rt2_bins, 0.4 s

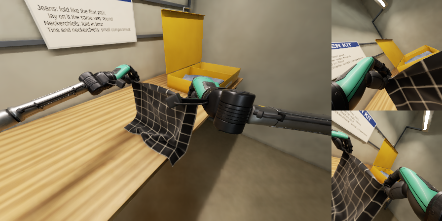R 532 -90 1088, 61 10 -78, 79 -8 61, 0, tips 14 46 122, 21 55 126, 4 53 124, -13 48 121, -27 50 109. L 740 149 1078, 63 -36 -69, -66 21 -72, 0, tips 15 -45 122, 22 -56 126, 4 -52 124, -13 -48 121, -28 -51 109. Base. Head 0 26. Camera 158 0 1294, 83 0 -56, 0 -100 0

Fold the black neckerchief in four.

0 143 115 109 129 137 127 255 128 128 128 128 128 128 128 128 128 128 128 128 128 128 128 144 114 109 127 132 132 255 128 128 128 128 128 128 128 128 128 128 128 128 128 128 128 128 128 128 128 128
